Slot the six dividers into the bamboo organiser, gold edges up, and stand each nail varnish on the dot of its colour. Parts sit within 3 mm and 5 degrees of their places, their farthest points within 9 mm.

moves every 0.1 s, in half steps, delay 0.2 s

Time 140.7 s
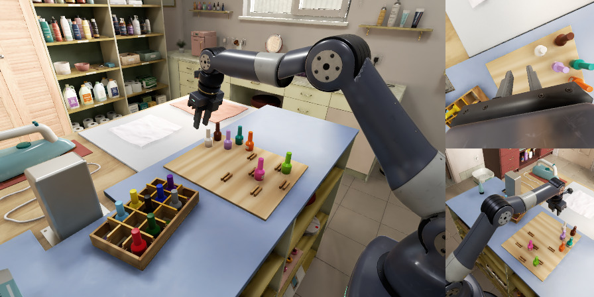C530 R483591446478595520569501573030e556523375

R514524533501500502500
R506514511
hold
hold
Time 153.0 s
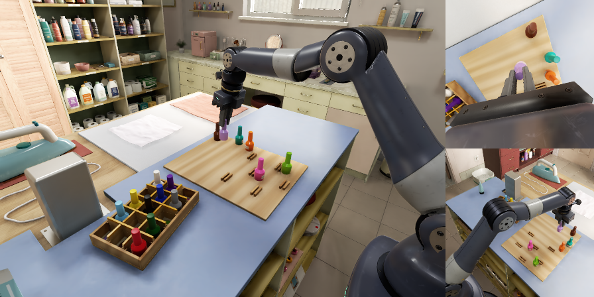C530 R501591449485598514569500573015e563518376

R443480408
R443484408
R443488410
R443490408
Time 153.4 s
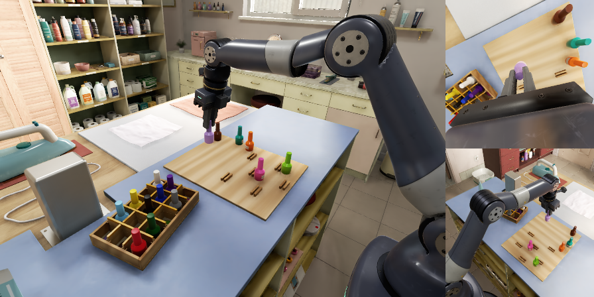C530 R488585429486598514569500573015e559513366

R443494408
R443496408
R441498408
R443498410
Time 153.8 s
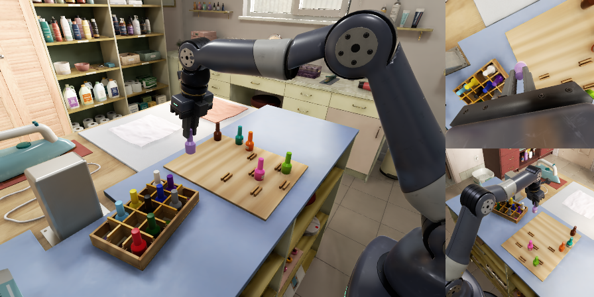C530 R474583409486598514569500573015e554512357

R443498408
R443496408
R443498410
R441498410
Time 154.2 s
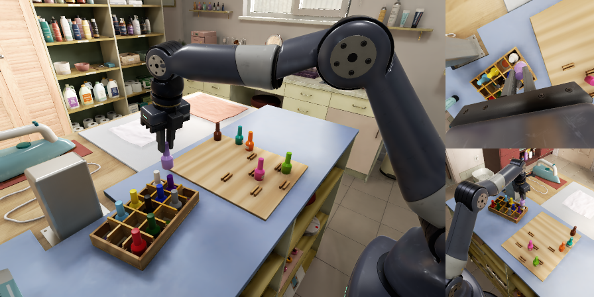C530 R461583388486598514569500573015e548514349

R443500410
R443500408
R444500411
R448500418
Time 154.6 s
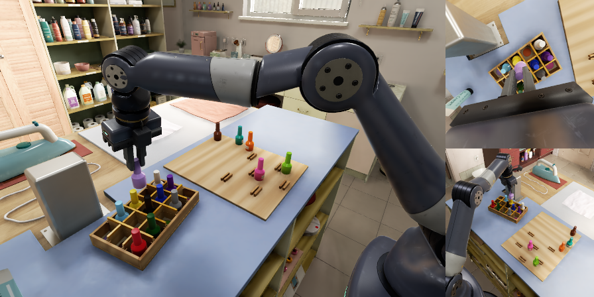C530 R448583368486598514569500573015e539520341

R462502439
R478502461
R492500484
R499498496
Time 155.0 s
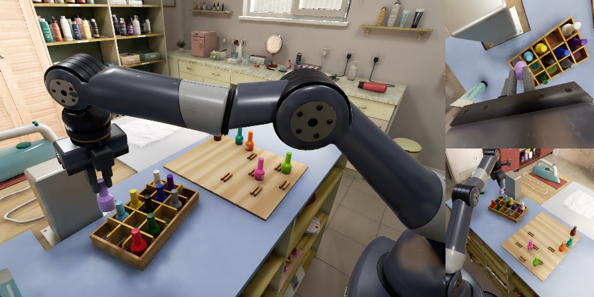C530 R436584351486598514569500573015e529531334

hold
hold
hold
hold
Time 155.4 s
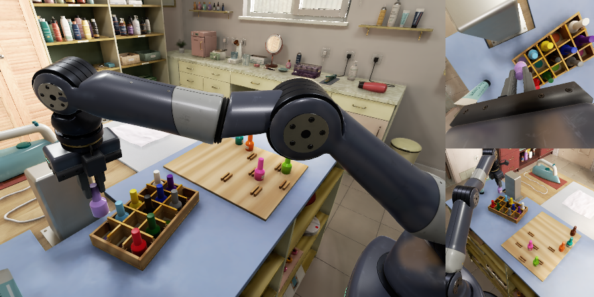C530 R434584348485598514569500573015e528533333

R505498502
hold
R505496502
hold
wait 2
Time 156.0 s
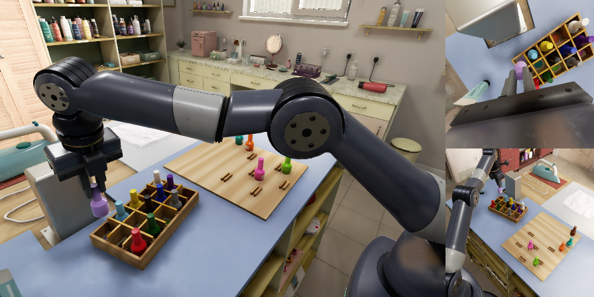C530 R435584349485598514569500573015e528533333

R502514499503500501500
R502534499
R502560499
R503574501501500502500
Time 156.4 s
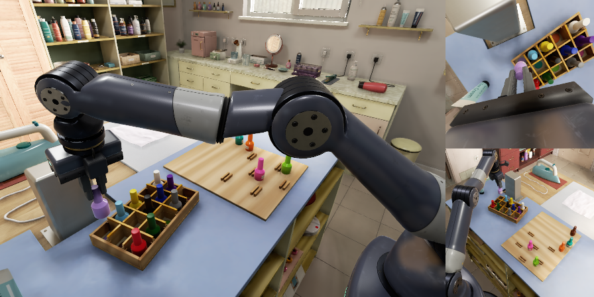C530 R435587349485598515569500573015e528532333

R503570501
R502552499
R502534499
R503520501500500500515
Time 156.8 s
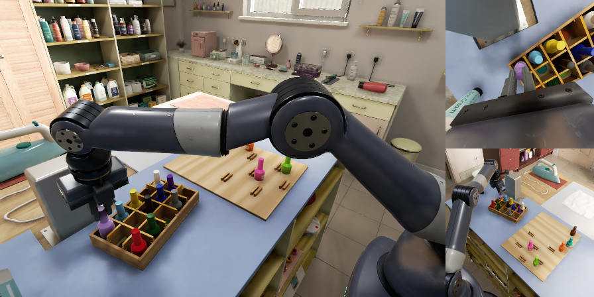C530 R435602349484598515569500573015e528533332

R504508501
hold
hold
hold
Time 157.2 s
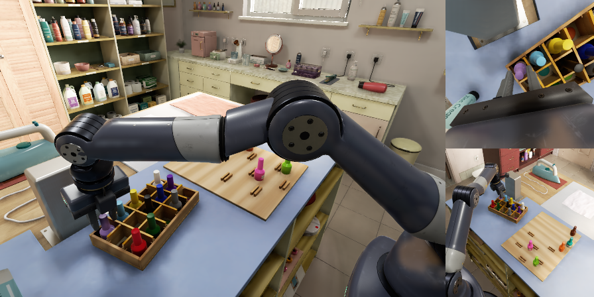C530 R435606349485598515569500573030e527534333

hold
R503482501
R505460502
R518434511
R537420521
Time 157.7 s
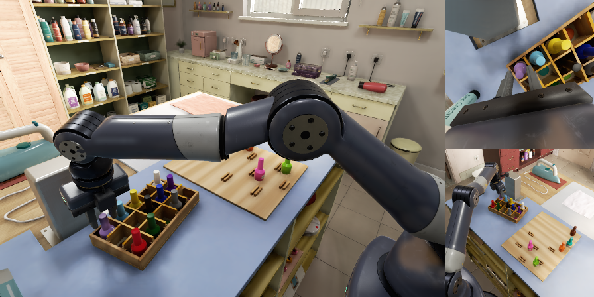C530 R435604349484598515569500573030e527534333

R561430536497500499500
R580452548497500497500
R591474555496500495500
R594488558494500496500
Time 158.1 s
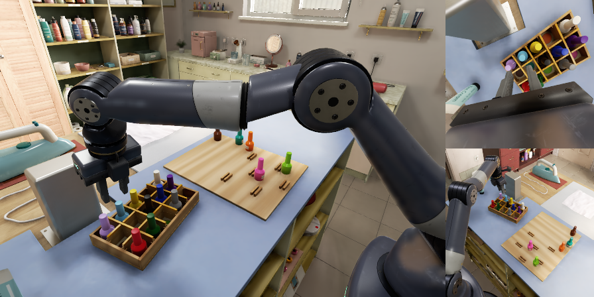C530 R444589355485598514569500573030e535523334

R597496560494500496500
R596498558496500495500
R596500556496500495500
R596500558495500493500
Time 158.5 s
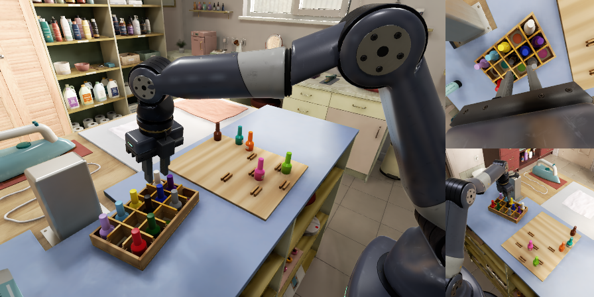C530 R464587368488599510569501573030e550510340

R597498560495500493500
R596498558494500494500
R596500558494500494500
R594502558495500493500
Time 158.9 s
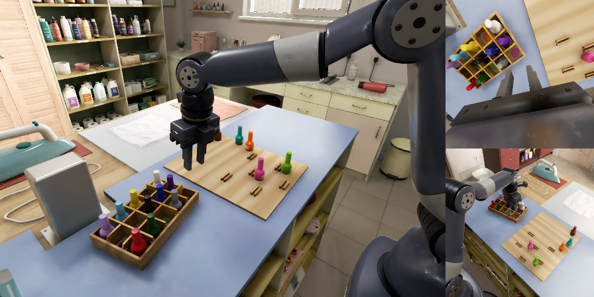C530 R485587381492599507568500573030e562502343

R594504558495500493500
R594506556494500494500
R596510556494500494500
R594516556495500493500
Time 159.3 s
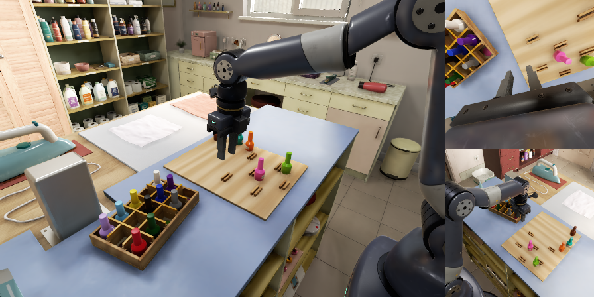C530 R506588393497600502568501573030e572498347

R589524554
R578530549
R554532534
R527530518
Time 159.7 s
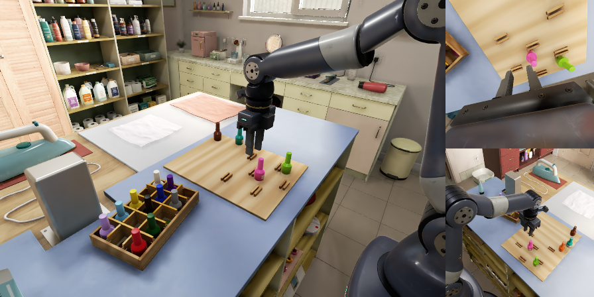C530 R525593406500600499568501573030e579497351

R510520505
hold
hold
hold
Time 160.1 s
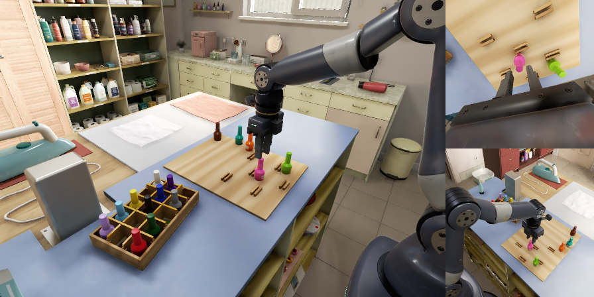C530 R531598409500600499568500573030e580497354

hold
hold
R500500500
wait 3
R500516500
R500532500
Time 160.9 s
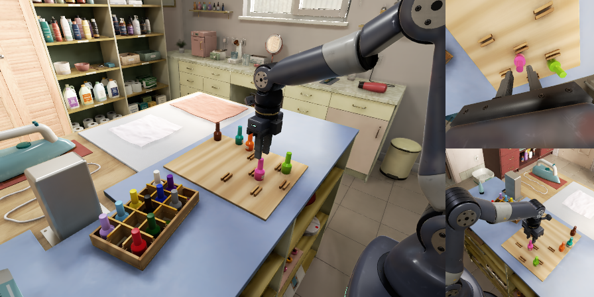C530 R531598409500600500568500573030e580498354

R500538500
R502532499
R502518499
hold
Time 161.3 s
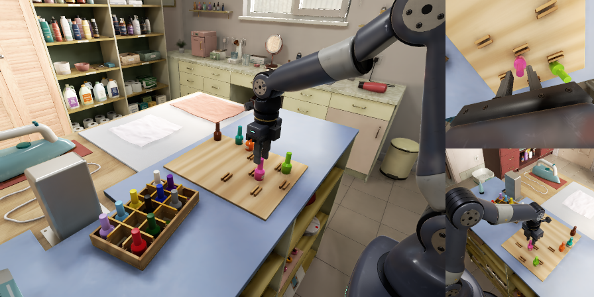C530 R530604409500600499568500573030e578499356

hold
R502498499501502502470
hold
R502498499500500500500
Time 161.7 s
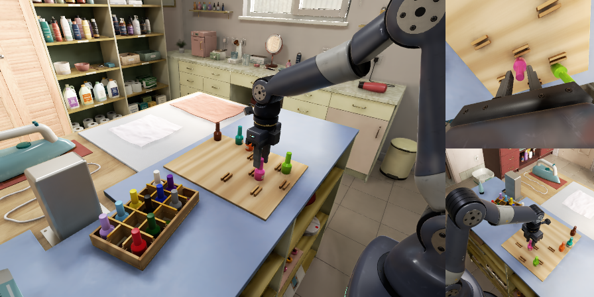C530 R530606409500600500568500573030e577500357

hold
R500500500
hold
hold
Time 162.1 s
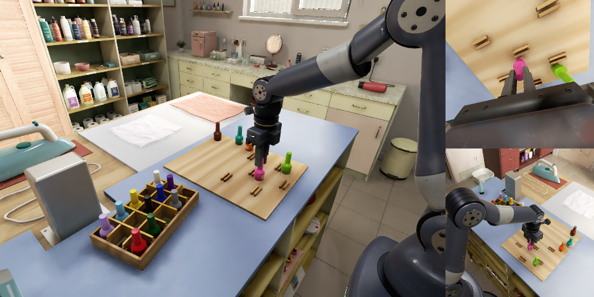C530 R530606409500600500569500573015e577499357

R502484499
R499464498
R489438493
R476420487
R454420476
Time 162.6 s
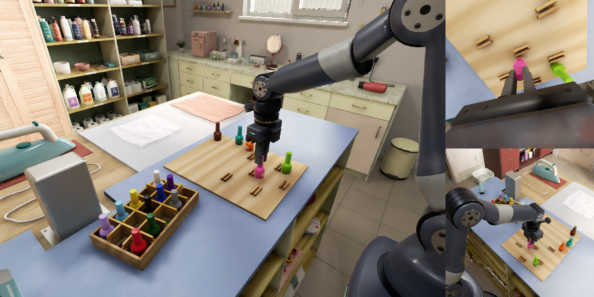C530 R530602409500600500569500573015e579499355

R434436463
R419454456
R412472454
R408486454
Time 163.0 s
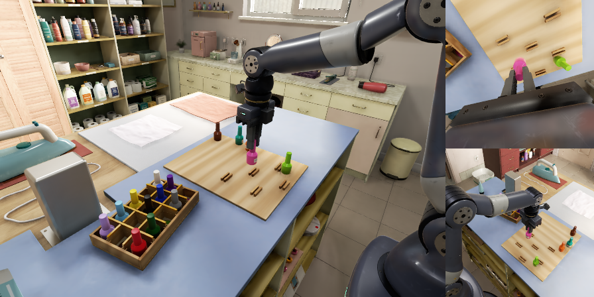C530 R520587404500600500569500573015e579497350

R407494452
R407498452
R410500453501500502500
R412502454
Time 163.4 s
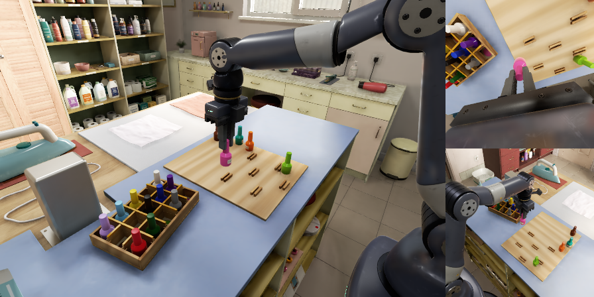C530 R500583394500600500569500573015e569500349

R419502456
R440504468
R464504481
R487502492
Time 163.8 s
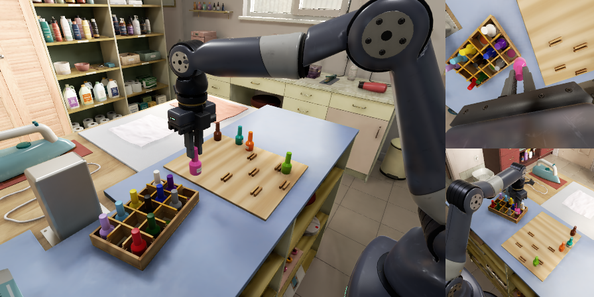C530 R480583383500600500569500572015e556507348

hold
hold
hold
hold
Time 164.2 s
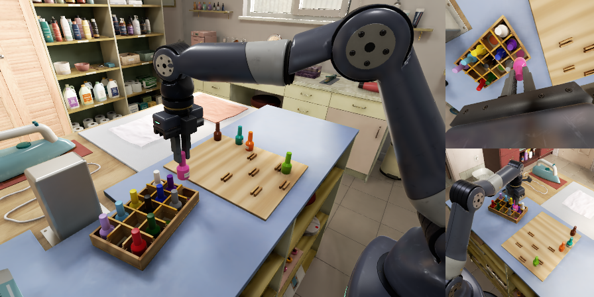C530 R475584381499600500569500573015e552510348

hold
R505498502
hold
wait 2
R504514499
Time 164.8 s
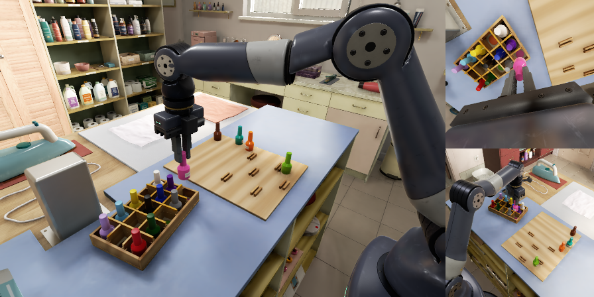C530 R475584381499600500569500573015e553510348

R503534497
R503560497
R504576499501500502500
R502570499
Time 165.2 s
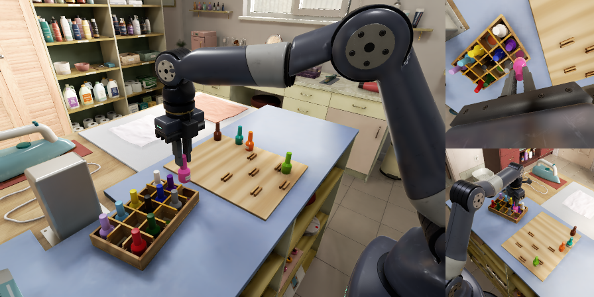C530 R475588381499600500569500573015e552510348

R502554499
R502534499
R504520499500500500515
hold
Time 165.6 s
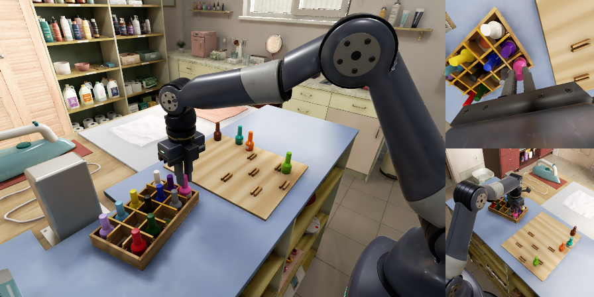C530 R475603381499600500569501573015e549513349

hold
R503498501
hold
hold
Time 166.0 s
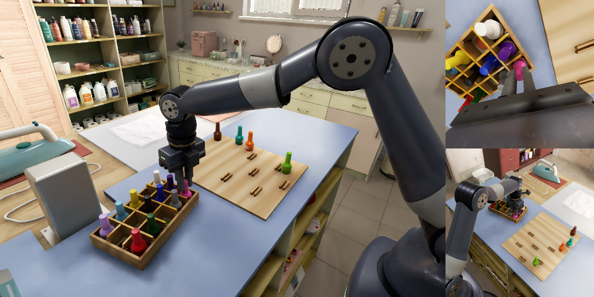C530 R475606380499600500569500573015e548514350

hold
hold
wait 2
R502482499
R507462502
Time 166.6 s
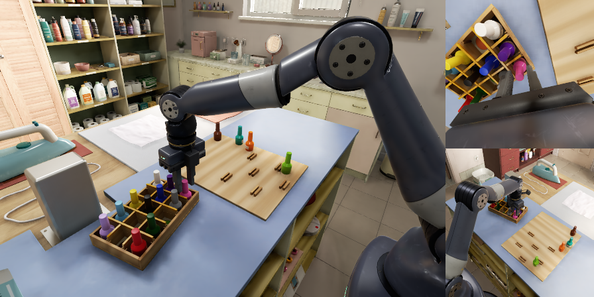C530 R475606381499600500569500573030e548514350

R525442510
R548432522
R571440535
R588456541
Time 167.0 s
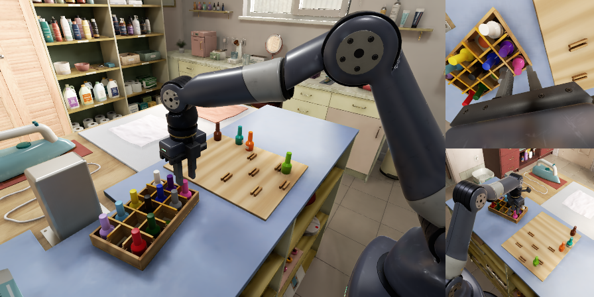C530 R477599381499600500569500573030e551511349

R596470545
R598480544
R598488544
R597494547499500498500
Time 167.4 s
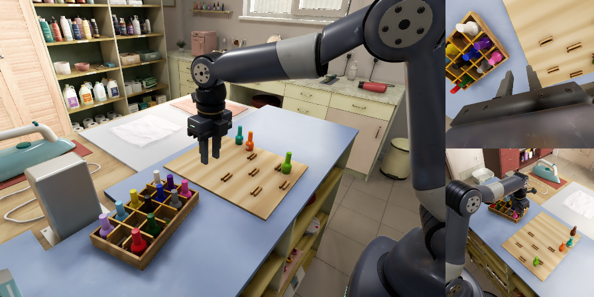C530 R495589390498600500569501573030e565502349

R597498547
R596500545
R599502546
R599504546
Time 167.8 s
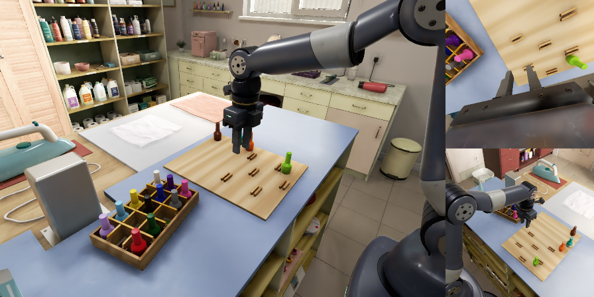C530 R516587400499600500569501573030e577497349

R599508546
R596516545
R589526543
R578534536
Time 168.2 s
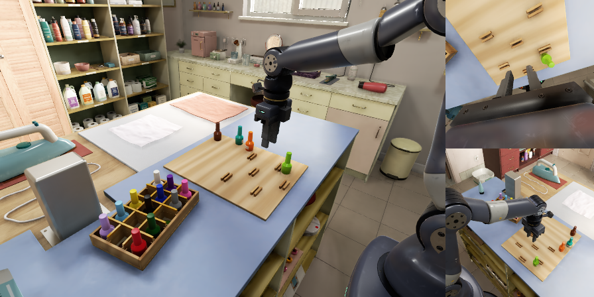C530 R537589410499600500569501573030e586495350

R551536525
R525530510
R510518503
hold
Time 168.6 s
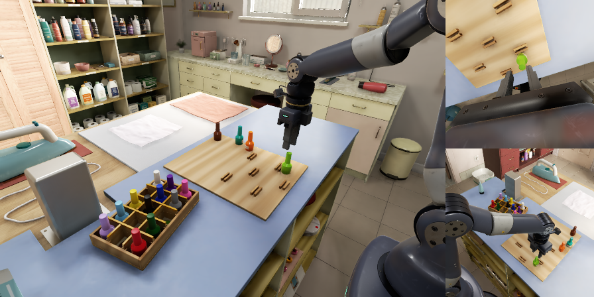C530 R554596418499600500569501572030e590495354

hold
hold
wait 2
R497498499
hold
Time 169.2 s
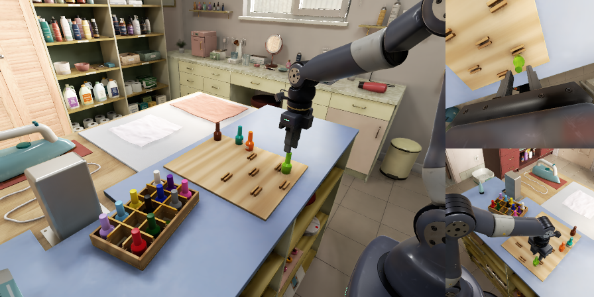C530 R555598419500600500569500573030e590495355

R499500498
hold
hold
R500516500499498498500
R501532497
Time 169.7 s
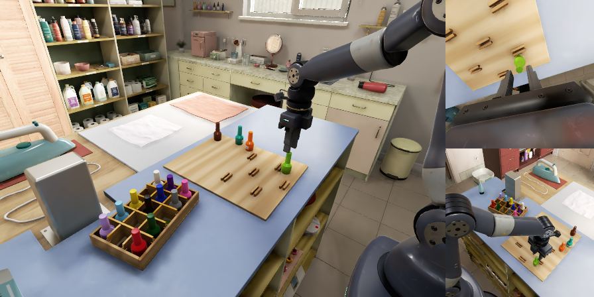C530 R554598419500600500569500573030e590495355

R499538498
R501534497
R502520499
hold
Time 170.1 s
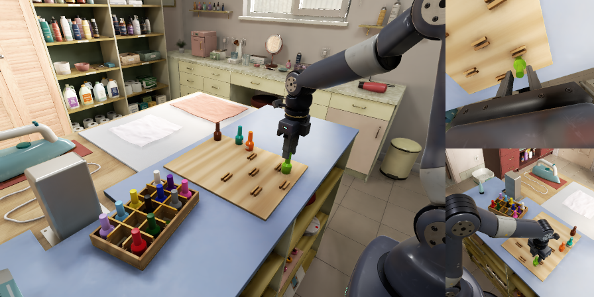C530 R554605419500600500568500573030e588497357

hold
R500498500500500500470
hold
hold
hold
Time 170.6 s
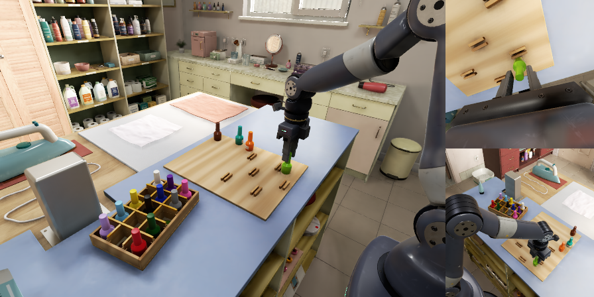C530 R554606419500600500568500573026e587497359

hold
hold
R499482498
R497462497
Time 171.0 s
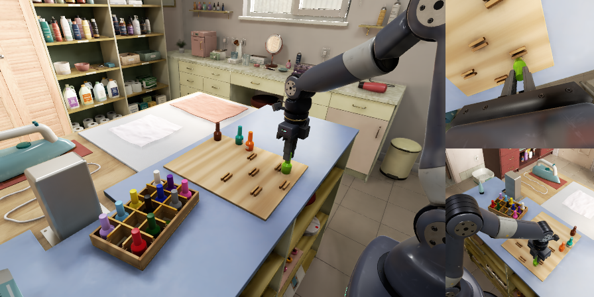C530 R554606419501600499568500573015e587497359

R482438485
R463422473
R439428460
R425446448
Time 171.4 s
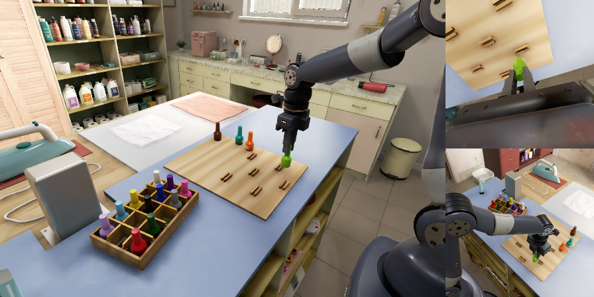C530 R551596416500600500568500573015e589496355

R415462443
R411472440
R411482440
R409488440
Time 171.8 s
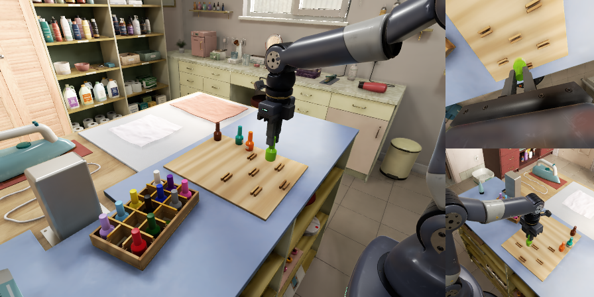C530 R534585405501600500568499573015e587494347

R407492439
R409496438
R409498438
R409498438
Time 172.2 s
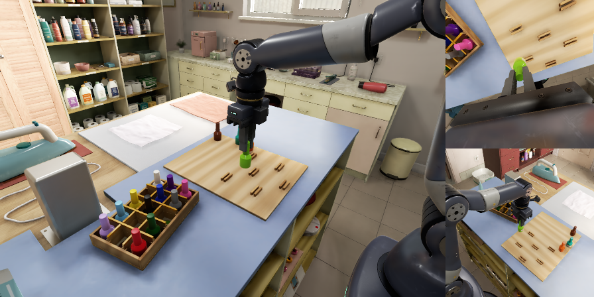C530 R514583392501600500568499573015e579495345

R409500438
R409500440
R411500440
R411498440
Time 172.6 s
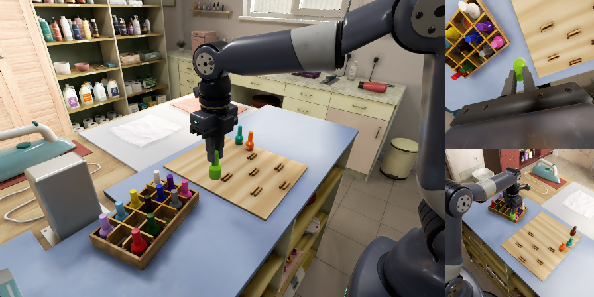C530 R493583378501600500568500573015e568499344

R411500440
R417502444
R439504460
R462504475
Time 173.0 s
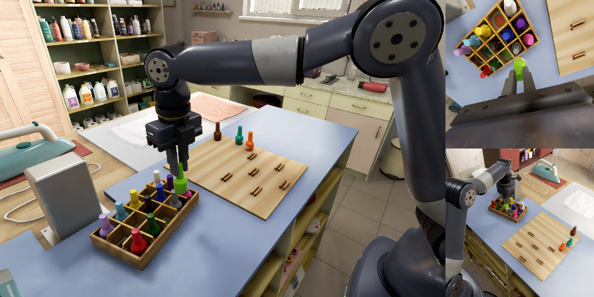C530 R473583365501600500568500573015e554506341

R485502488
hold
hold
hold
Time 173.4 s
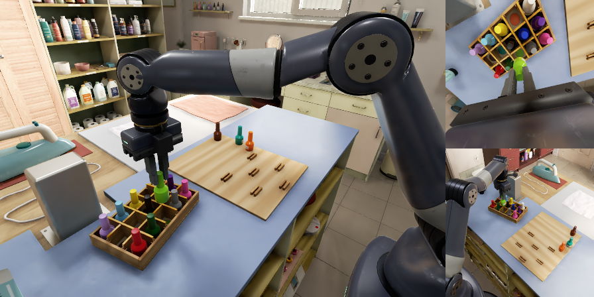C530 R465584359501600500568500573015e547512340

hold
hold
R505496502
hold
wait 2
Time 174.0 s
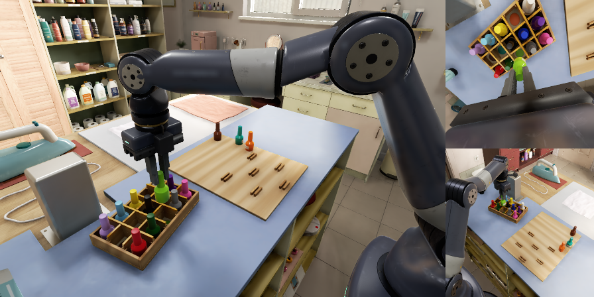C530 R466584360500600500568500573015e547512340

R503514501
R503536501
R502562499502500499500
R502576499
